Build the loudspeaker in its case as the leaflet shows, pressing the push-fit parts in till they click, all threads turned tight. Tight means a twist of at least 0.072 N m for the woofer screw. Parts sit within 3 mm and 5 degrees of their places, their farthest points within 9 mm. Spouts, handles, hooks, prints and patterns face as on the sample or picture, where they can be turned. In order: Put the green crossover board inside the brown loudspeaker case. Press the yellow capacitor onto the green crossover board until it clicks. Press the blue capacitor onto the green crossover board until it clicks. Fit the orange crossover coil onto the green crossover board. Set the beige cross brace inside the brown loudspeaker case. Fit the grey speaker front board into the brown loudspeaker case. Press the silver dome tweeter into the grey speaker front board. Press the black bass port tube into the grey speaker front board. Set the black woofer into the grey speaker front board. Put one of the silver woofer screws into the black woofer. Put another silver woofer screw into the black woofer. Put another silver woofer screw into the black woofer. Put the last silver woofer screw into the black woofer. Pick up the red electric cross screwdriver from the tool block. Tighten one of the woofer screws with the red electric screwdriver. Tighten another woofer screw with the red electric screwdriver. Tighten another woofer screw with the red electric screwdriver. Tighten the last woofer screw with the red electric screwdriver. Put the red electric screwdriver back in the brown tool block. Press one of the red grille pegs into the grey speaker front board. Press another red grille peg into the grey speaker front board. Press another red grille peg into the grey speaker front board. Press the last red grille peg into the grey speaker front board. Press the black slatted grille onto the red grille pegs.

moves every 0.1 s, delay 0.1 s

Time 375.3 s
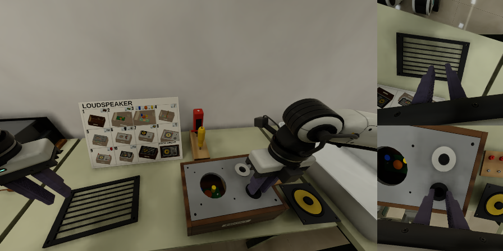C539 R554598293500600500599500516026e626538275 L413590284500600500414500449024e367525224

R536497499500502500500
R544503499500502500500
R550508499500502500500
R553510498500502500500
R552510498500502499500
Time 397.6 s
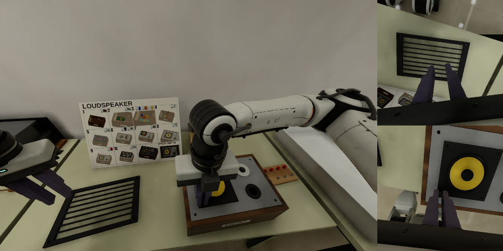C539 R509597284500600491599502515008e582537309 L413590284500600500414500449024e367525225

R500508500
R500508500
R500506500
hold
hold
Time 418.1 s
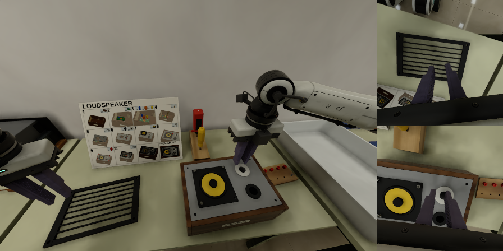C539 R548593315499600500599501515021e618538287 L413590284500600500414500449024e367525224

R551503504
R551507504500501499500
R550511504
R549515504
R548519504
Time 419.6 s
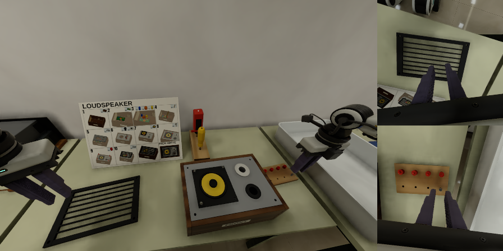C539 R612616320500600500599500513021e637536250 L413590284500600500414500449024e367525224

hold
hold
R500505500
R500511500
R500517500
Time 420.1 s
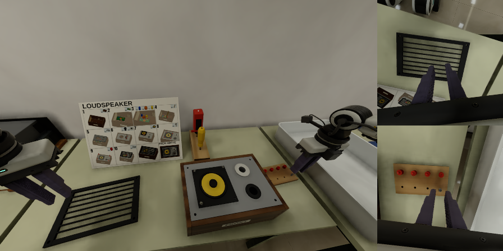C539 R612617320500600500599500513021e637536250 L413590284500600500414500449024e367525224

R500518500
R500515500
R500509501
R500504500
hold
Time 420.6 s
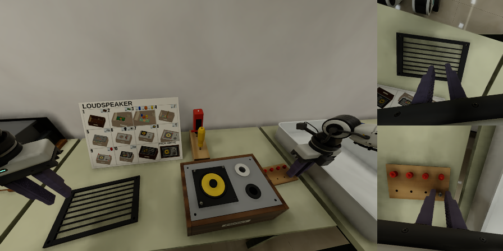C539 R612625320500600500599500513021e636537252 L413590284500600500414500449024e367525224

hold
R500500500500501500479
hold
hold
hold
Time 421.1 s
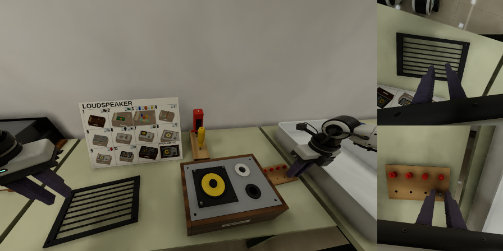C539 R612625320500600500599500512015e636537252 L413590284500600500414500449024e367525224

hold
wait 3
R500495500
R498489499
R493482497
R486476494
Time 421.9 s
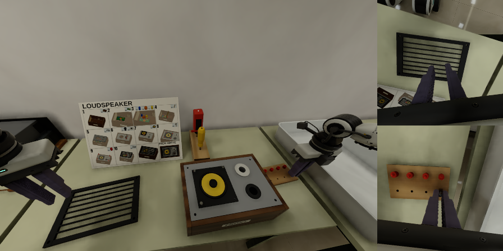C539 R611623320500600500599500512008e636537251 L413590284500600500414500449024e367525224

R478472491
R470470487499499500500
R462470484
R457472482
R456474482
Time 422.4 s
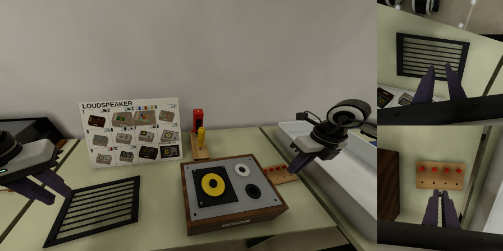C539 R598608314500600500599500513008e637536250 L413590284500600500414500449024e367525224

R456475481
R455478481
R453482481500499500500e491500528 Le501500500
R452486480
R452489480
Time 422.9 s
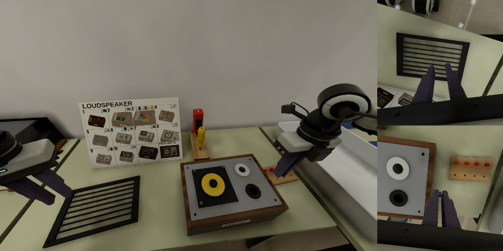C539 R573595304501600501599499514008e634537260 L413590284500600500414500449024e367525225

R451494479
R450496480499499501500
R453499481
R457502482
R466505485e471498530
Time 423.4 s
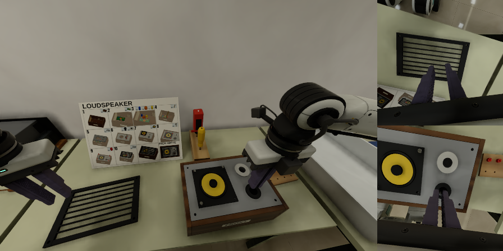C539 R547592293501600501599499515008e620536284 L413590284500600500414500449024e367525224

R475507489
R486507494
R494507498
R498504500
hold
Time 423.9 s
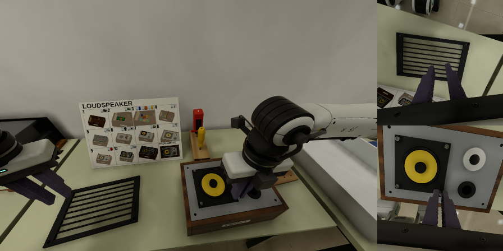C539 R535595287500600500599500515008e609537295 L413590284500600500414500449024e367525224

hold
hold
R500502500500500501500
R500504500
R501506499499499501500
R500508499
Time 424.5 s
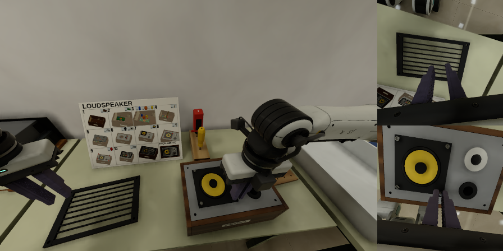C539 R535596287499600500599501515008e610538294 L413590284500600500414500449024e367525224

R500508500500500501500
R500508500
R500507500
R500506500
hold
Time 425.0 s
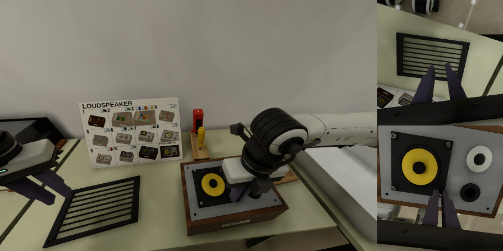C539 R535601287498600499599502516008e611540293 L413590284500600500414500449024e367525224

hold
hold
R500501500
R500501500500500500510
hold
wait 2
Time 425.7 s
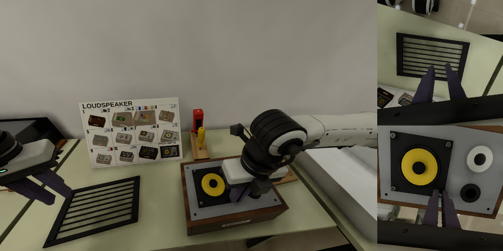C539 R535601287498600500599502516008e611540293 L413590284500600500414500449024e367525225

R500500500
hold
R500499500
R500495501
R499490503
R497485509
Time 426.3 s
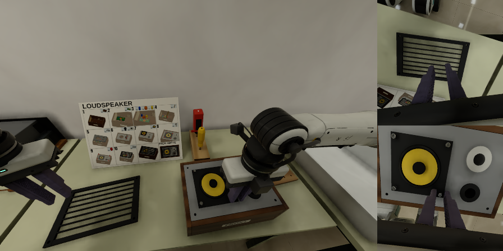C539 R535600287498600500599502516018e611540293 L413590284500600500414500449024e367525224

R495481516500500500540
R493479526500500499540
R490478535500501500540
R487479542500501500540
R486481546500501500540e480490513
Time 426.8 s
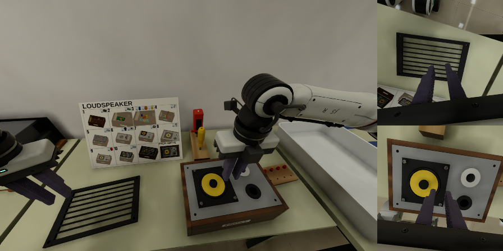C539 R531589301498600499599502515033e607536297 L413590284500600500414500449024e367525224

R485483548e479490513
R486483549501501499500
R486483549
R485483549501501500500e475480510
R485483549e473479509
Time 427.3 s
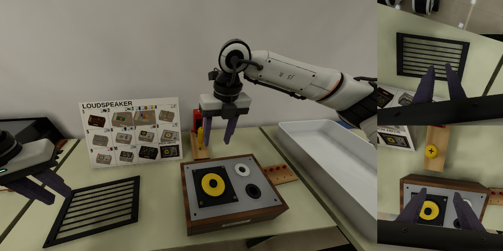C539 R523579327499600498599501514062e594531304 L413590284500600500414500449024e367525224

R486482549502501500500
R486483549
R485484549502501500500
R486487546
R488491541501501499500
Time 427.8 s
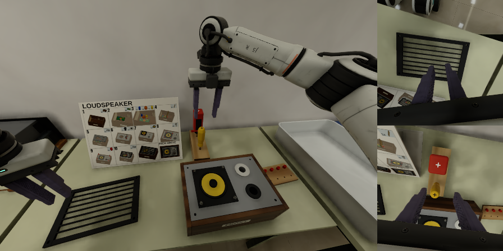C539 R515570353499600499599501512062e576522309 L413590284500600500414500449024e367525224

R491497533
R493501525
R497504515
R499505507
R500504503
